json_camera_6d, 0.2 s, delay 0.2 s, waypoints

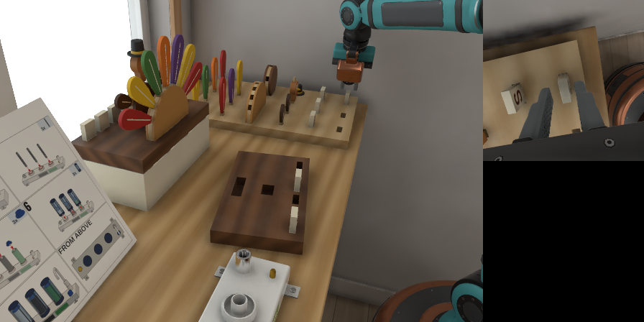R 320 -227 1311, 4 74 67, 96 17 -24, 28. Base. Camera 554, 3 -86 -51
{"arm": {"position": [0.320, -0.227, 1.311], "rotation": [0.293, -0.649, 0.702, 0.955, 0.169, -0.242], "gripper": 0.028}, "base": [0.000, 0.000, 0.000]}

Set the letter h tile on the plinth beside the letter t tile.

{"arm": {"position": [0.319, -0.201, 1.325], "rotation": [0.292, -0.646, 0.705, 0.956, 0.169, -0.242], "gripper": 0.028}, "base": [0.000, 0.000, 0.001]}
